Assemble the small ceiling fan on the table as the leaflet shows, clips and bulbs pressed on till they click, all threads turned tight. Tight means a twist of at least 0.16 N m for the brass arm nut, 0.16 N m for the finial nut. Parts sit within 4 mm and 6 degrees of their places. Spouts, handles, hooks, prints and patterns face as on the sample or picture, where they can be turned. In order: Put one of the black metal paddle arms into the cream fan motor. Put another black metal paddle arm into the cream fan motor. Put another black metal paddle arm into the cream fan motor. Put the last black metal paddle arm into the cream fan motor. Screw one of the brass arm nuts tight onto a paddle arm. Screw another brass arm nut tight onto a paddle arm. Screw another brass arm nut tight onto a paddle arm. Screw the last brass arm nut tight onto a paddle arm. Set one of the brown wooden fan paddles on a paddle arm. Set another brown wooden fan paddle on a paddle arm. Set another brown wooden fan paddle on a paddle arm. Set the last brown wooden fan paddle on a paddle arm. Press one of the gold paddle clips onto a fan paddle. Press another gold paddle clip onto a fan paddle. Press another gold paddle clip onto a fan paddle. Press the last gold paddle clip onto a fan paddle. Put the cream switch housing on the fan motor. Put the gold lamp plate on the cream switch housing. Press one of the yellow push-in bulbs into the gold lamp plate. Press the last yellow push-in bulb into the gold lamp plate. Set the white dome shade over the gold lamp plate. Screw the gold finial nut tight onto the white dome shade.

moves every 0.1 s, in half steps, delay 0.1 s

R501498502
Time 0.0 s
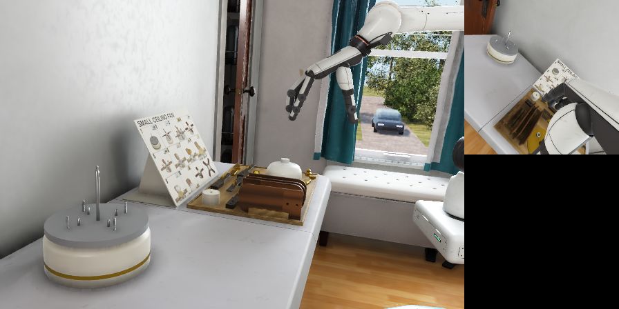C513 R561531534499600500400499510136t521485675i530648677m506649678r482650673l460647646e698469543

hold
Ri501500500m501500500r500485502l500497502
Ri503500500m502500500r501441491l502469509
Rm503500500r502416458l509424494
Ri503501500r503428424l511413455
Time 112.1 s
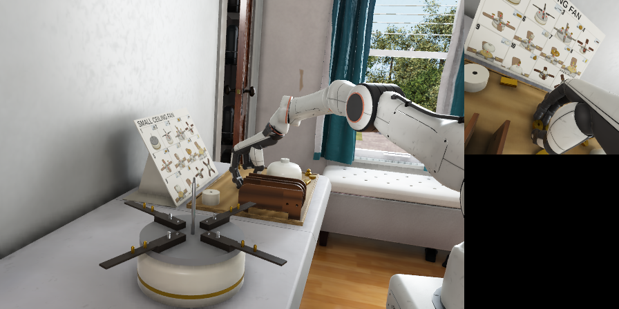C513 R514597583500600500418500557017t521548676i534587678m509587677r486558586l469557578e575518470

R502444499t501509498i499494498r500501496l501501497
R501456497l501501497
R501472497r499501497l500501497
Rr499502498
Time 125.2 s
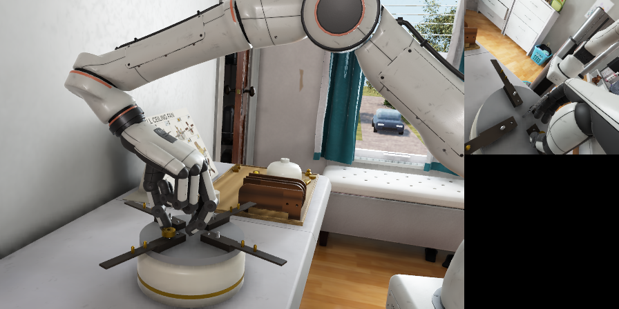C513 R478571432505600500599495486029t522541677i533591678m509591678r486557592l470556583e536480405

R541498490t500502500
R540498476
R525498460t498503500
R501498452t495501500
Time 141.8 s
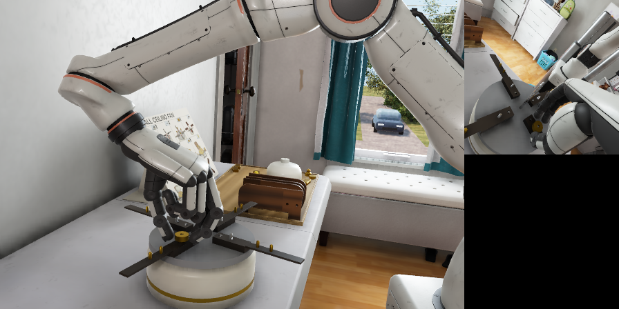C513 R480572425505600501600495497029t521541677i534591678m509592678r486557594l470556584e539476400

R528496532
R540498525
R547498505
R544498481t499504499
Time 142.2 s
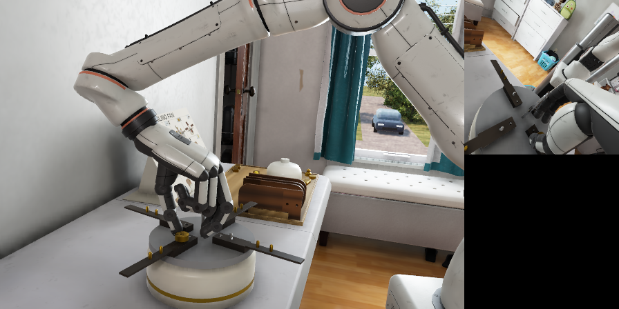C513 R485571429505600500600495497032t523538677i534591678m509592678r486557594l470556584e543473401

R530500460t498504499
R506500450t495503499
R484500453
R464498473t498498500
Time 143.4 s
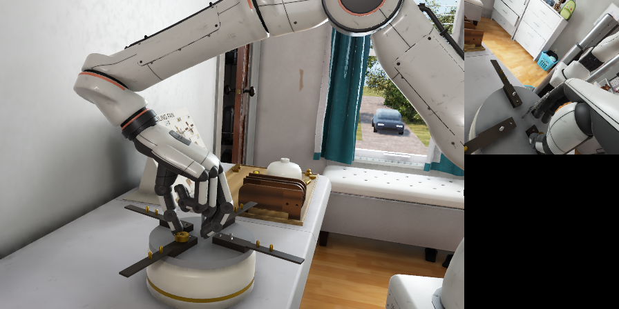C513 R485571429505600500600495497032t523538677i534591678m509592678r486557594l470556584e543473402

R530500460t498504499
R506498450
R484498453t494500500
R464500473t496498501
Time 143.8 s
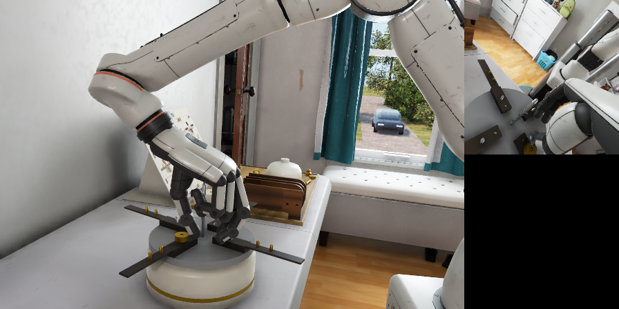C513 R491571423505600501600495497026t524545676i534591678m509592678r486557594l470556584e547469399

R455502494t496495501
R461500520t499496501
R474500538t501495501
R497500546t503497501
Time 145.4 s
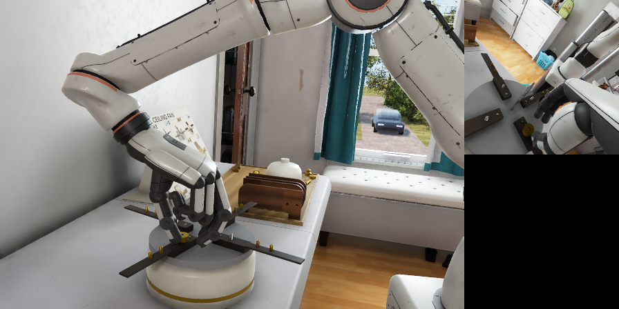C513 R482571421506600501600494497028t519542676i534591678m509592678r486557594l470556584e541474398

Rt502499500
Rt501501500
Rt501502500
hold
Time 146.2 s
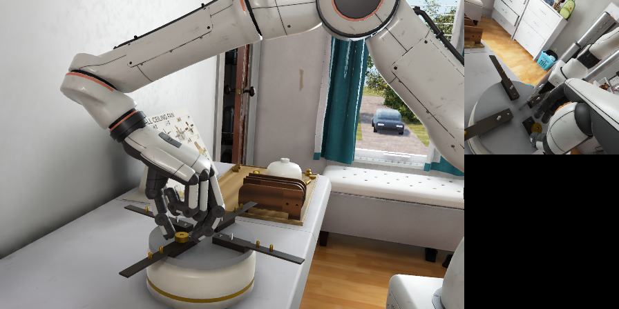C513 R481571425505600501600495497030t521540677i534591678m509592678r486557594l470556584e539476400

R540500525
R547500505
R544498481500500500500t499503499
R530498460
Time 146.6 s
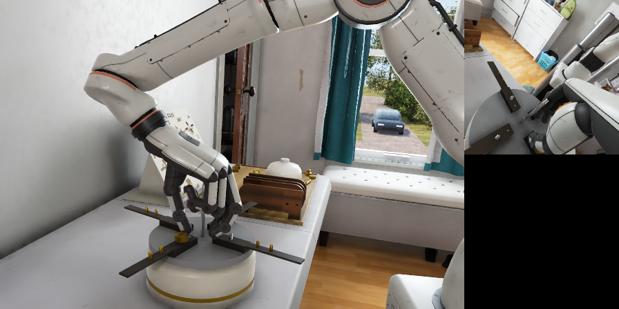C513 R489571429505600500600495497030t524540677i534591678m509592678r486557594l470556584e545471401

R504498451t495502499
R482498453t495500500
R463500472t497497500
R457502493t499496501
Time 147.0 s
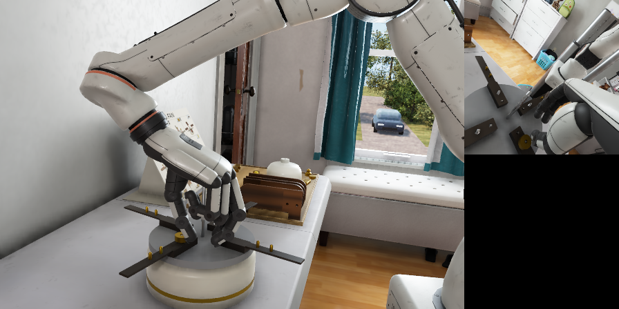C513 R488571420505600501600495497026t521544676i534591678m509592678r486557594l470556584e547469398

R462500519t501497501
R474498538t502498501
R499498546
R519500544
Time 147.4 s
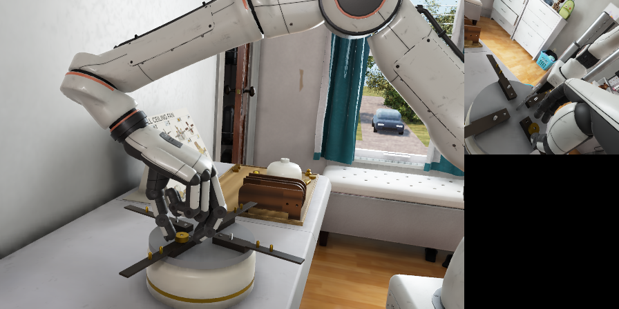C513 R481571425505600500600495497031t519540677i534591678m509592678r486557594l470556584e540475399

R538500526t502502500
R549498504
R544496481t500504499
R530498462
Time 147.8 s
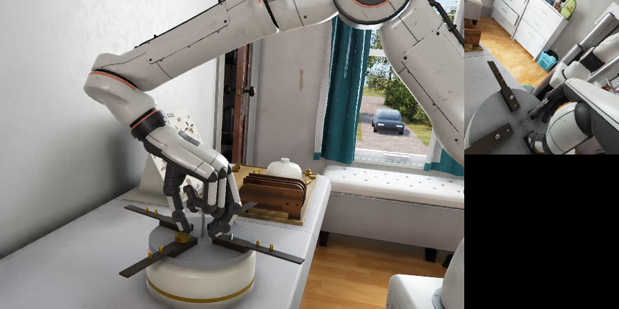C513 R489571429505600500600495497030t524540677i534591678m509592678r486557594l470556584e545471401

R506500450t496503499
R484498453t494500500
R464498473
R455500494t496494501
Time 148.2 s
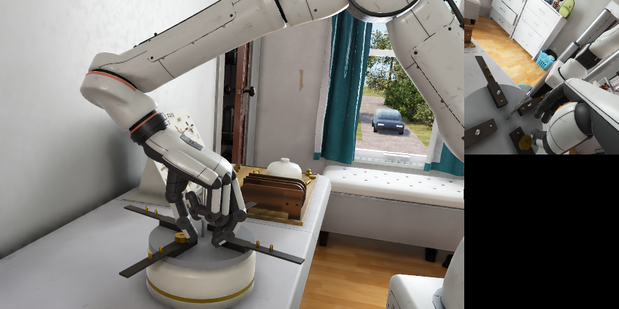C513 R489571420505600501600495497025t522545676i534591678m509592678r486557594l470556584e547469398

R456504519t500495501
R465506535t501496501
R483504528t502497501
R495500510t502499500
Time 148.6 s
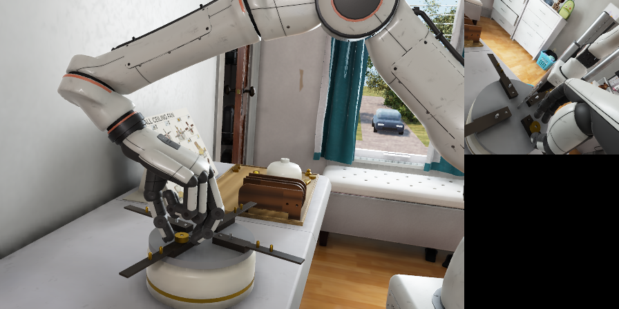C513 R480572424506600500600494497030t520541677i534591678m509592678r486557594l470556584e539476400

Rt501501500
hold
Rt500504500i500497500m500498500
R500500500t500506500i500495500m500496500
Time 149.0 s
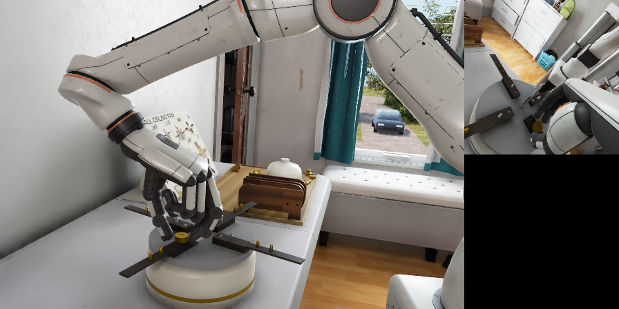C513 R480572425505600500600495497029t521541677i534591678m509592678r486557594l470556584e539476400

R500502500499500498500i500495500m500496500
R500502500499500496500t500505500i500495500m500495500
R500502500t500502500i500495500m500495500
R500500500499500498500t500500499m500495500
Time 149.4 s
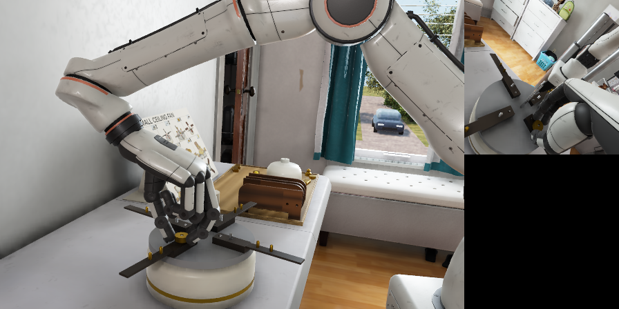C513 R479572424507600500600493497018t521547677i534586678m509587678r486557594l470556584e538477400

Rt501513496i499494498m500495498r500500498l500500499
Rt503527491i498489496m499490495r500500496l500500496
R502500499500502500500t503533488i497485494m499487493r500500496l501500496
R503498501500512500500r500500496l501501496
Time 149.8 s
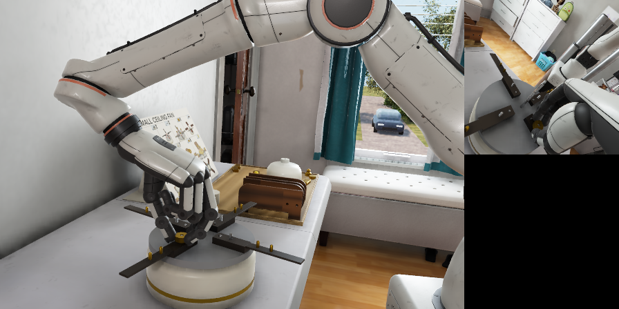C513 R479573424507600499600493497014t522549676i534584678m509584677r486557591l470556582e537478400

R503498501498526501500i497484494r500500496l501501496
R503498501498544501500t503529489i497485494r500500496
R503498501500556500500t504528490i497486495m500488495r500501496l500501497
R503498501500560500500t505527490m500489495r499501496l500501497
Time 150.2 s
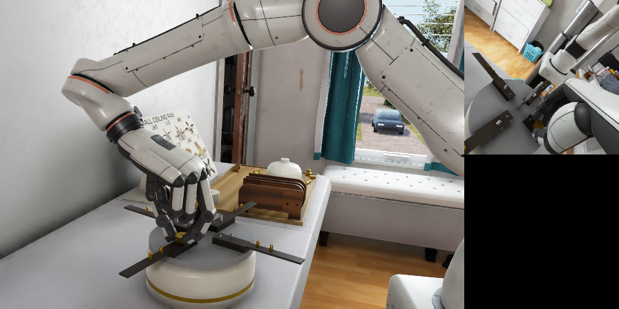C513 R479573425507600498596493473012t520550676i535583678m509584677r486557586l470557578e536480404

R503498501499562503500t505526491i497487495r499501496l500501497
R503498501499560503500t505524492i497488496m499490496r499501496l500501497
R503496501498554501500t504523492l500501497
R502496499498542501500m499491496r500502498
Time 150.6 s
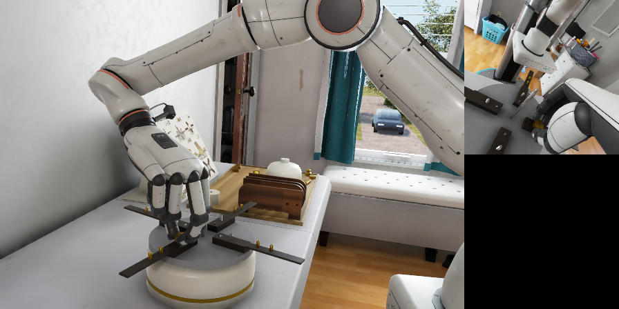C513 R479573425505600495575493434013t521550676i535583678m509584677r486558582l469559574e539479410

R502498499499528503500t504522493i497488496
R502498499499514503500t504521493r500502499
hold
Rt504520494m500492497r499502499
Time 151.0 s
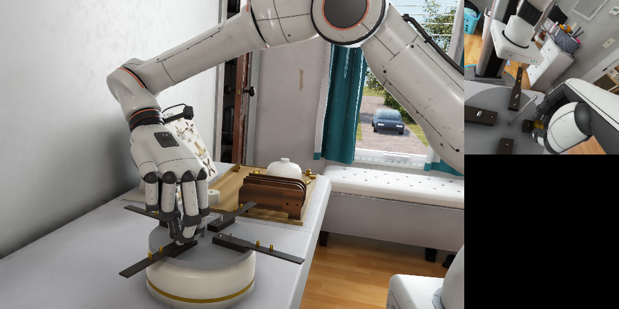C513 R479573425504600494561493421013t520550676i535584678m508584677r486560580l469559572e542477413

hold
hold
R501498497t504519494i497489496
Rt504518494m500493497
Rt504517495
Rt504516495i497490496
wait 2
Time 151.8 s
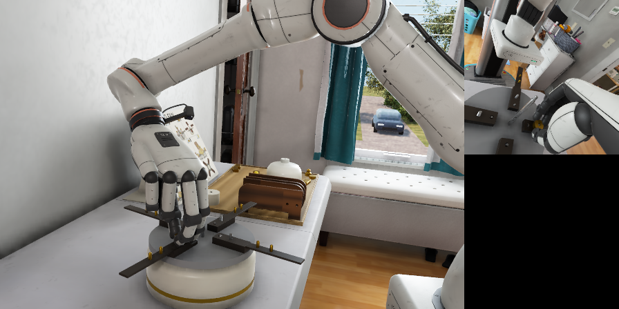C513 R479573425504600494561493421013t521550676i534584678m508584677r485561580l469559572e542477413

Rt502508498i499494499m500497499
Rt499500500i500499500m500500501
Rt500499500i500501500m500501500
Rt500499500i500501500m500502500
Rt500498499i500502499m500502499
Rt500498500i500502500m500503500
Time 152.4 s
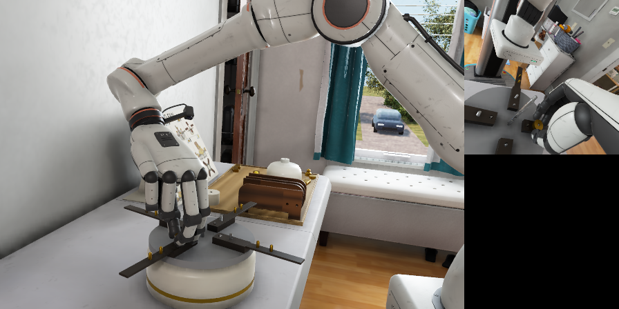C513 R479573425504600494561493421018t521547677i534586678m508586678r485561580l469559572e542477413

Rt500495500i499505500m500504500r500497504l501498504
Ri499505500r500498504
Ri499503500r500497509l501498509
Ri500500499r500500506l501498507
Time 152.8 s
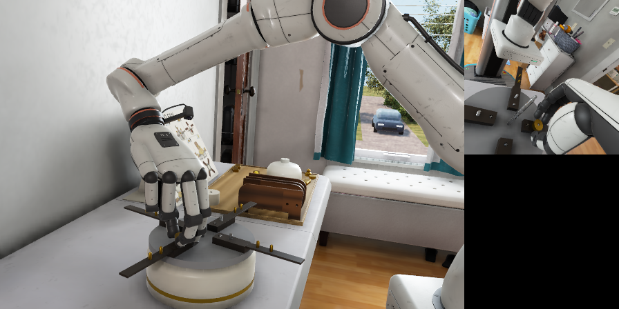C513 R479573425504600494562493422027t521543677i534591678m508590678r485559583l469557576e542477413

Ri500499500r500499504l500500505
Rr500500503l500500502
Rr500500503l501500503
Rr500500503l501500502
Rt501500500r500500503l501500502
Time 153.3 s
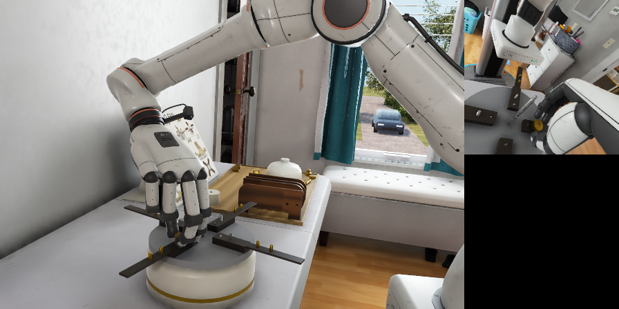C513 R479573425504600494562493422027t521542677i533591678m508590678r486558591l469556583e542477413

Rr500499502
hold
Ri500499500
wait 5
R502498499500492500500
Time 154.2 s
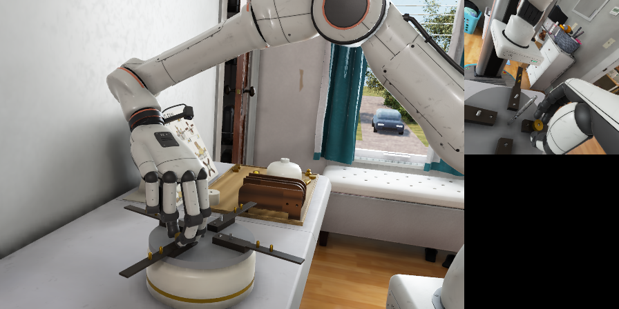C513 R479573425504600494562493422027t521542677i533590678m508590678r486557594l470556585e542477413

R502498499500478500500
R501498497500454500500
R501498497500428500500
R500498496502414499500
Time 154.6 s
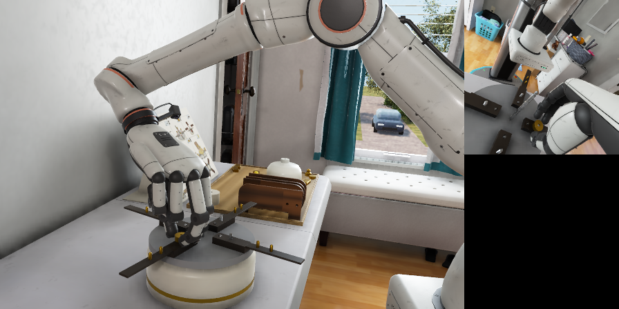C513 R479572425504600494579493440027t521542677i533590678m508590678r486557594l470556585e540478411

R500498496502418499500
R503498497502434499500
R504500499502456499500
R502500499501476497500
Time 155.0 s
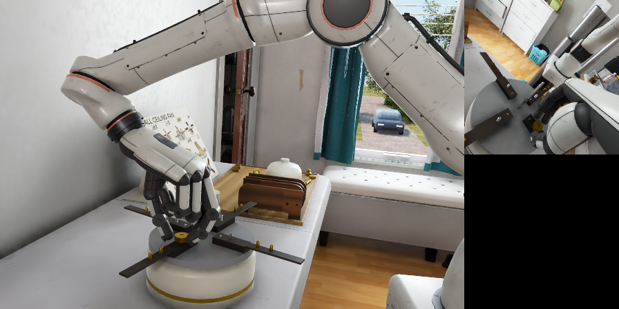C513 R479572424506600498599494490027t521542677i533590678m508590678r486557594l470556585e537478402

R502498499501490497500
hold
R503498501
hold
R504498500501500502500t500499500i500502500m501502500
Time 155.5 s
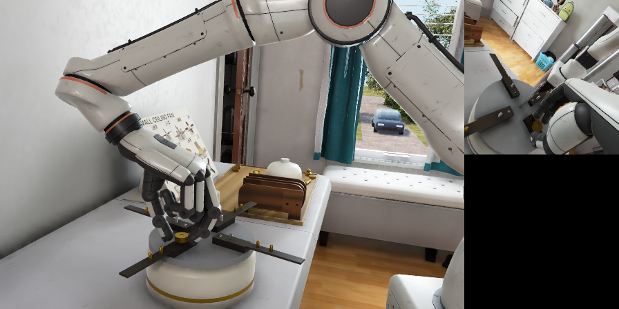C513 R479572424507600499600493497027t521542677i533590678m508590678r486557594l470556585e537478401

R511494500504500505500
R517492510m500501500
R524492527
R531496531
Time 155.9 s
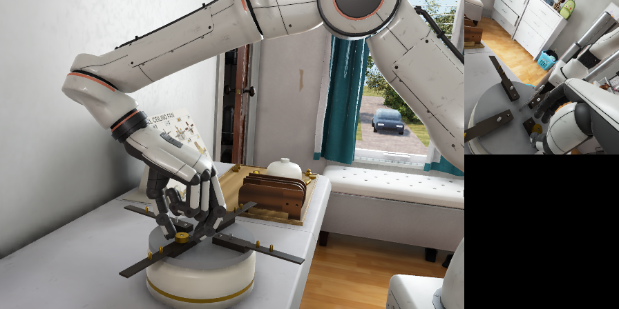C513 R482571426505600501600495497032t521539677i533592678m509592678r486557594l470556585e540475400

R544500515t501504499
R546500492
R538498470500500500500t498503499
R517498455t497502500
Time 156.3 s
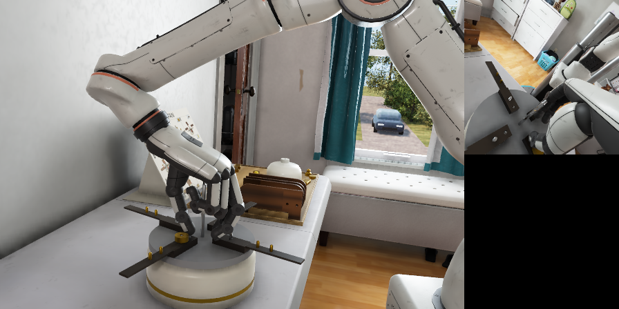C513 R490571428505600501600495497029t525541676i534592678m509592678r486557594l470556585e546470401

R494498451t495500500
R473500463
R459500484t498495501
R458500508
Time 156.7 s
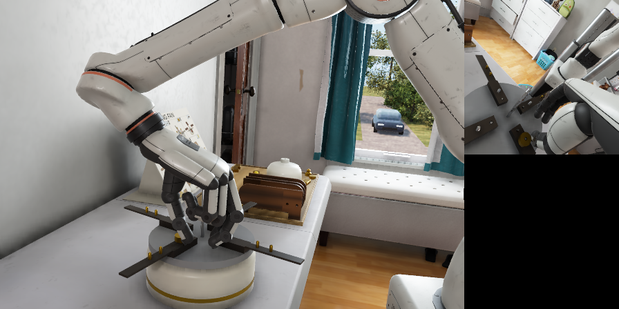C513 R487571419505600501600495497026t520544676i534592678m509592678r486557594l470556585e546470397

R467500530t501497501
R487500544
R509498546t503499501
R532498537t504501500
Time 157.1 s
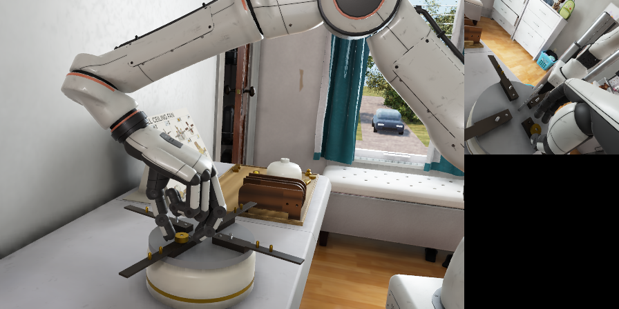C513 R482571426505600500600495497032t519539677i534592678m509592678r486557594l470556585e540475400

R546498518t503504499
R546498492t501504499
R538498470t499504499
R517498457
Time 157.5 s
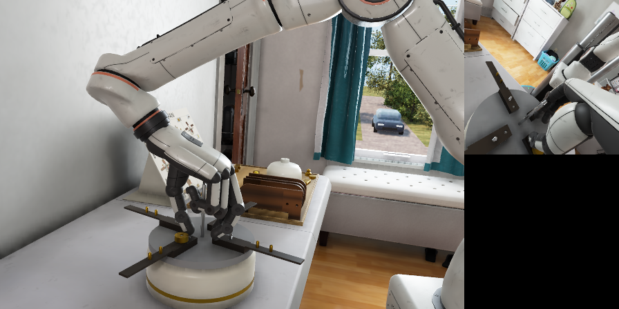C513 R490571428504600501600496497030t526541677i534592678m509592678r486557594l470556585e546470401

R494498451t495501500
R475498463t496499500
R458500482t496495501
R458500508t498495501
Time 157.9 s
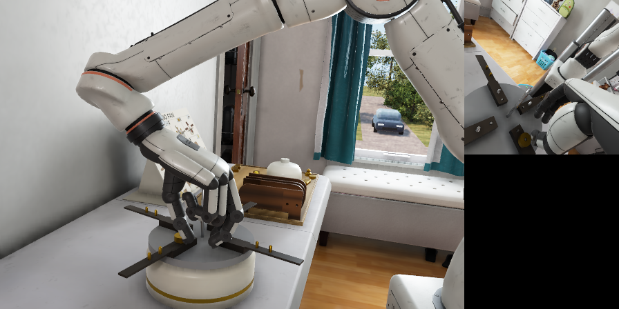C513 R487571419505600501600495497025t521545676i534592678m509592678r486557594l470556585e546470397

R467500530t500495501
R485500544t502496501
R510500548
R532498537t504501500
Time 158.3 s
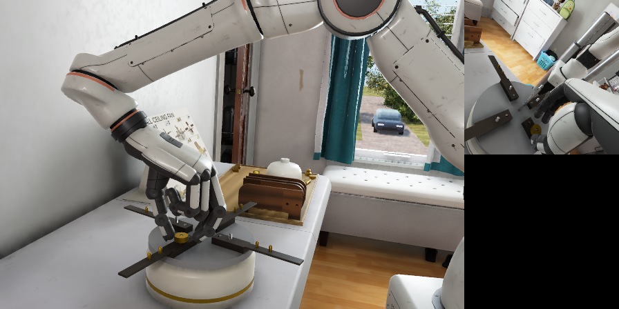C513 R482571426505600500600495497033t519538677i534592678m509592678r486557594l470556585e540475400

R545498517t503504499
R546498492t502505499
R538498470
R517498457t498503500
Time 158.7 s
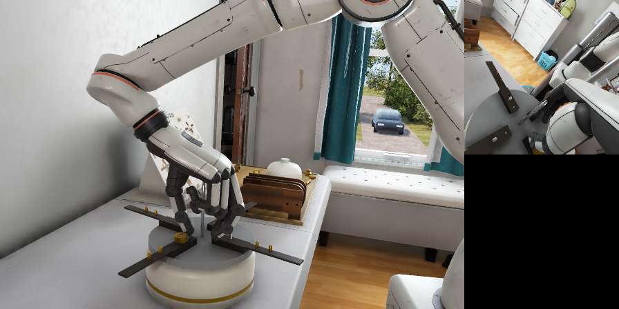C513 R490571428504600501600496497030t525540677i534592678m509592678r486557594l470556585e546470401

R494498451t496501500
R473498463
R458498482t497496501
R455502507t499495501
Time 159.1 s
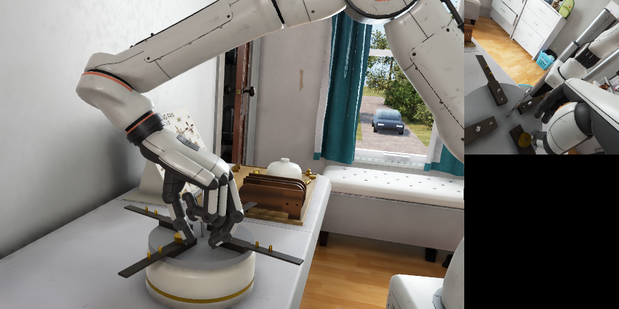C513 R487571419505600501600495497025t521546676i534592678m509592678r486557594l470556585e546470397

R460506531t500495501
R473506536t502496500
R489502521
Rt501500500
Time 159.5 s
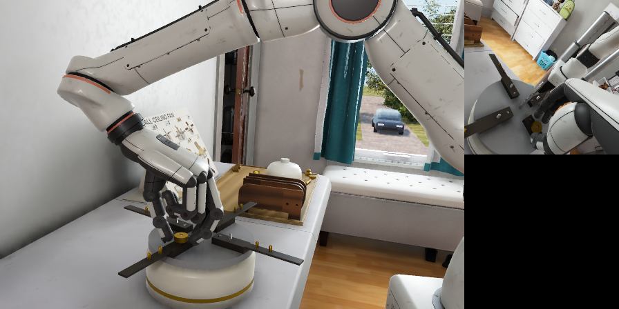C513 R480572424506600500600494497030t520540677i534592678m509592678r486557594l470556585e539476400

hold
Rt500501500
R500500500500500500500t500506500i500495500m500496500
R500500500499500498500
R500502500499500496500i500495500m500496500
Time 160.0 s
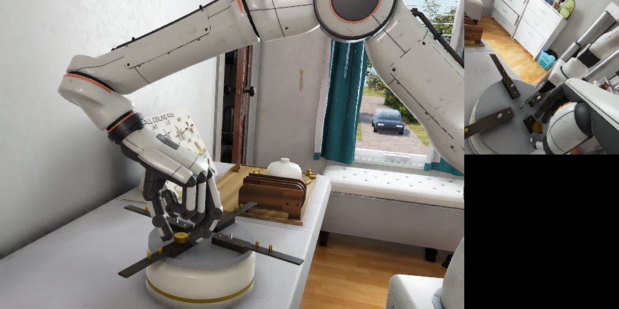C513 R480572424505600500600495497028t521541677i534591678m509591678r486557594l470556585e539476400

R498502501t500501500i500495500m500496500
R498502501499500498500t500499500i500495500m500496500
Rt500502500i500499500m501500500
Rt501515496i499494498m500495498r500500498l500500498
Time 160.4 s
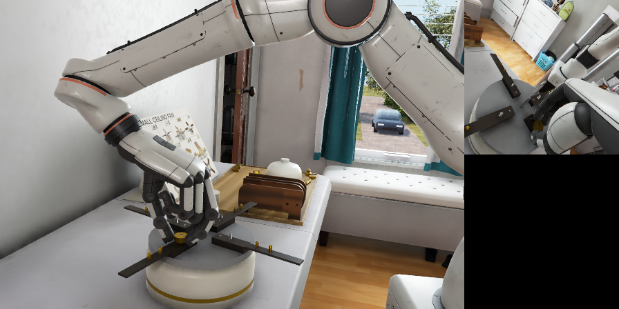C513 R479573424507600500600493497019t521545677i534585678m509586678r486557594l470556585e537478400

Rt503529490i498488495m499489494r500500496l501500496
R502500499498506501500t504537485i497482493m499483492r500500496
R503498501498518501500t504534486i497483493m499485493r500500496l501501496
R503498501500534500500t504535486i496482493m500485494r500500496l501501496
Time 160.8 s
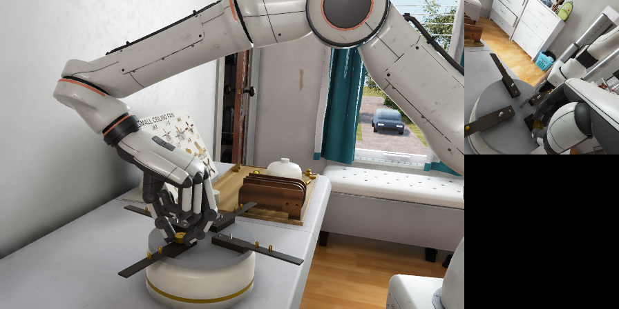C513 R479573424508600499600492495013t522549676i534583678m508583676r486557590l470556581e537479401

R503498501500550500500r500501496
R504498500499560503500t505533487i496484494r500501496l500501497
R503498501499564503500t507531488i497485494m499486493r500501496l500501497
R503498501498562501500t508528490i497487496m499486494r500501496l500501497
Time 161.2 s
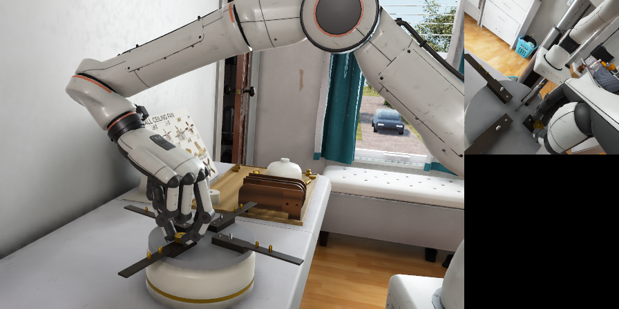C513 R479573425507600497592493462012t518550676i534582677m509584677r486558585l470557577e537480406

R502496499498558501500t509526491i497489496m499487494r500501496l500501497
R502496499499550503500t508524492m499488495l500501497
R502498499499536503500t508522492i497490496m499489495r499502498
R501496497499520503500t509521493
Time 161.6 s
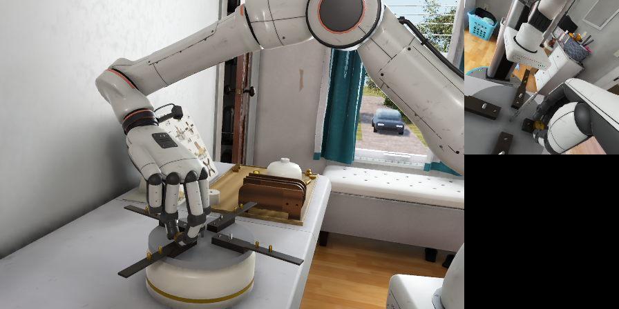C513 R479573425505600495568493427013t518550676i534582677m509585677r486559581l469559573e540478412

Ri498491497m499490496r499502499
Rt510523492i498490496m499489495
Rt510524492m499488495
Rt510524492m500488495
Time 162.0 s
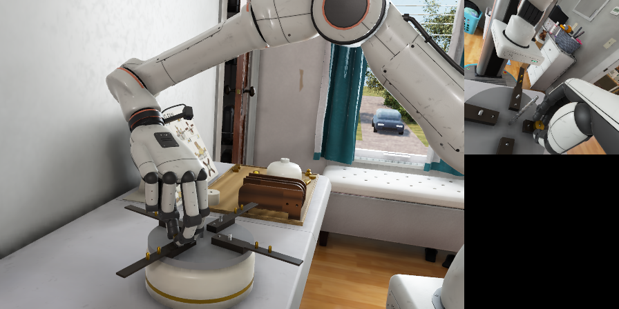C513 R479573425503600494562493422013t517549676i534582677m508585677r485560580l469559572e542477413

Rt505512497i498495499m500494498
R502498499t499500500i499500500m501500500
Rt500499500i500501500m500501500
Rt500499500i500502500m500502500
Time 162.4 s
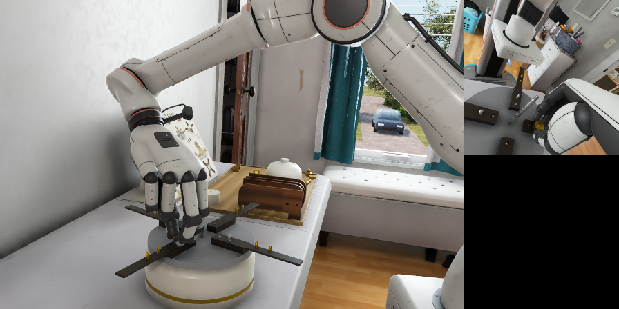C513 R479573425503600494562493422014t517549676i534582678m508585678r485561580l469559572e542477413

Rt501498500i500502500m499502500
Rt501498500i500503500m500503500
Rt501497500i500503500m500503500
Ri500503500m500501500
Rt501498500r500499502l500499502
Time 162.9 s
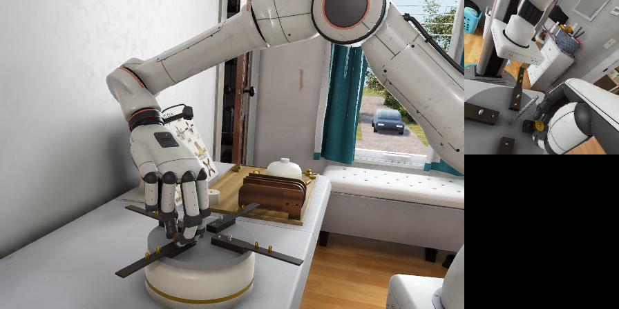C513 R479573425503600494562493422022t517545676i534587678m508589678r485561580l469559572e542477413

Rt502499500i500502500m501500500r500499505l501498505
Rt503499500r501498505l501496506
Ri499501500r501498509l501498507
Rm500501500l500500505
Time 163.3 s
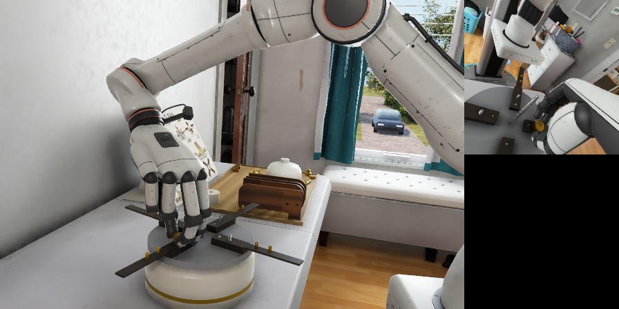C513 R479573425503600494562493422025t520543676i534589678m509589678r486559585l469556577e542477413

Rr499500505l501501504
R502498499500492500500i500501500r499500503l501500502
R502498499500478500500r499500503l501500502
R501498497500456500500l500499502
